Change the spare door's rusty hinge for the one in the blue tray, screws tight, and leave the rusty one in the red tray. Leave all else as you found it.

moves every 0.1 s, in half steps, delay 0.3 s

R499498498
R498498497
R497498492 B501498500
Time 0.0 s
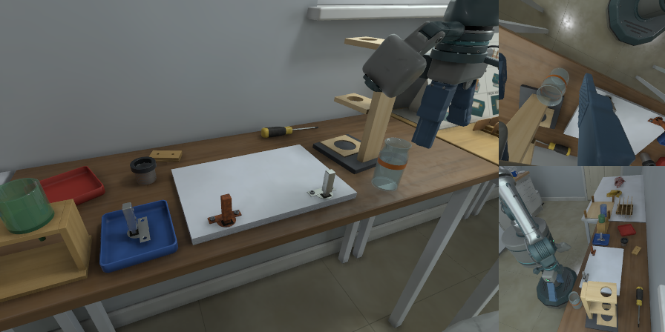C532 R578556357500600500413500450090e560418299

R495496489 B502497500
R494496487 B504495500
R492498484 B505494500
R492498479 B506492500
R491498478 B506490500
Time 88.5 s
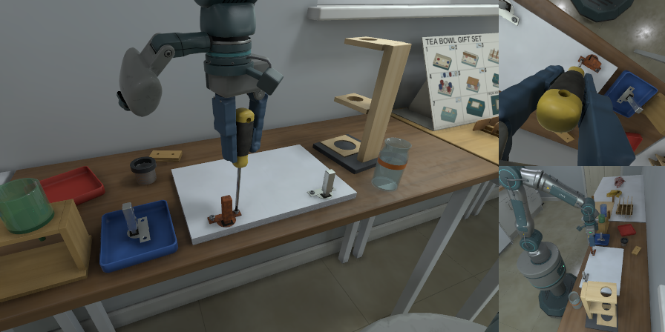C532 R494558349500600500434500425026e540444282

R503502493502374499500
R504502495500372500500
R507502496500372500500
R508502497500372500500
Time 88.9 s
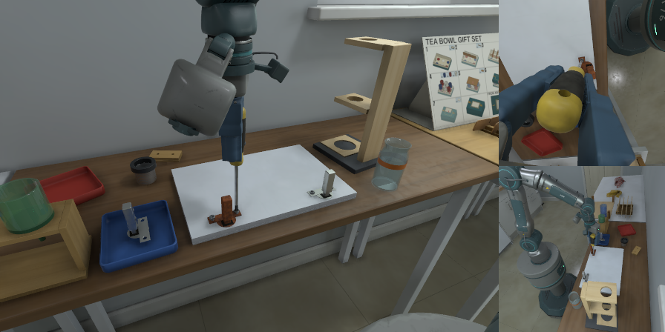C532 R494558348500600500515500401026e540444281

R506502498500372500500
R506502498502372499500
R504502500502372499500
R504502500502380499500
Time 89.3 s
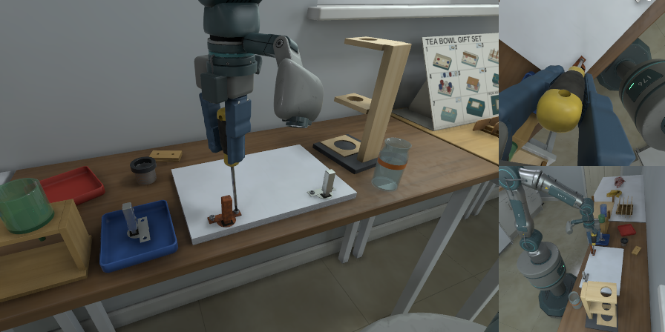C532 R495558347499600500580500440026e541444281

R502502499502422499500
R502502499502466499500
hold
hold
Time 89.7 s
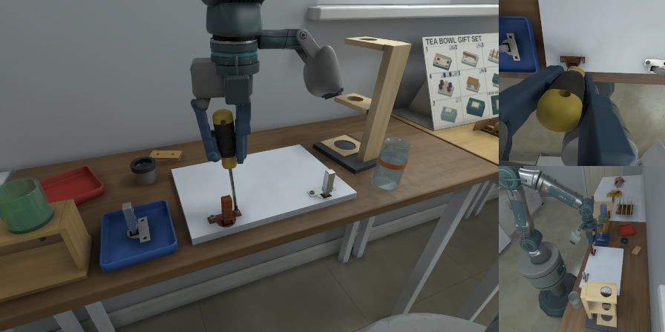C532 R495558348500600499595500530026e541444281

R502492499
R500482500500508500500
R501480497501546502500
R500488496501588502500
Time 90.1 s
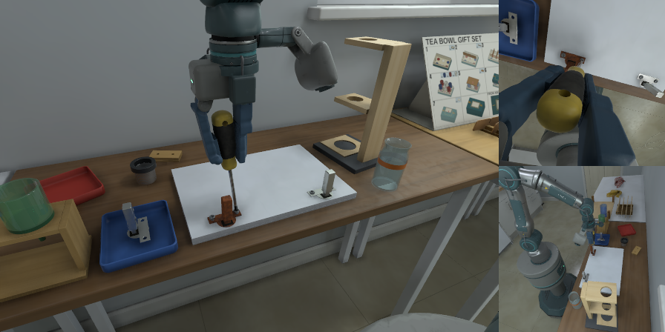C532 R495558347500600500593500536026e541444281

R498496497500612500500
R499498498498618501500
R497498499498618501500
R497498499498618501500
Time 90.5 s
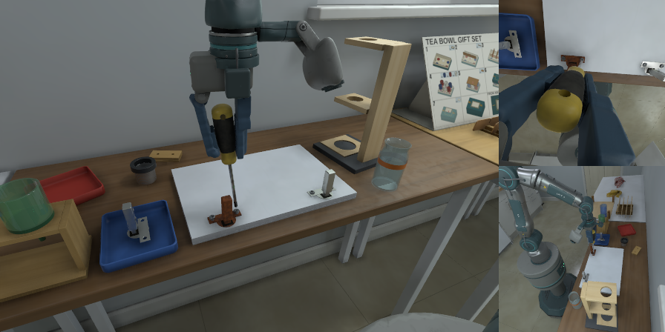C532 R495556347500600500600500497026e541444279

R494496499500616500500
R496498500500616500500
R500498500501618502500
R502498503499618503500
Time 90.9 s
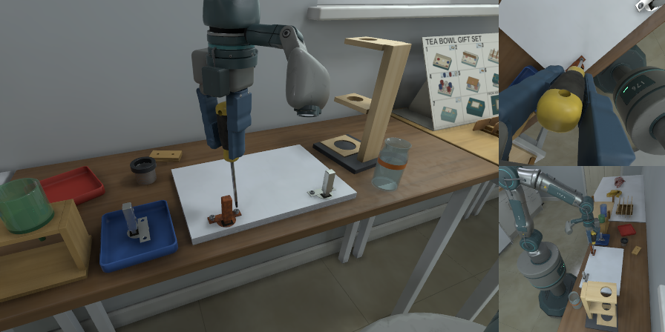C532 R494556347500600500566500425026e541444280

R502498503499618503500
R499498503500618500500
R501498502500618500500
R501496502500618500500
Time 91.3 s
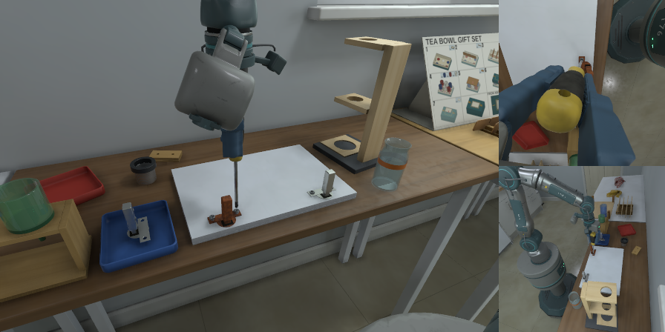C532 R494556348500600500490500401026e541444281

R504496502501618502500
R504498502501618502500
R504498500503618501500
R506498501500618500500
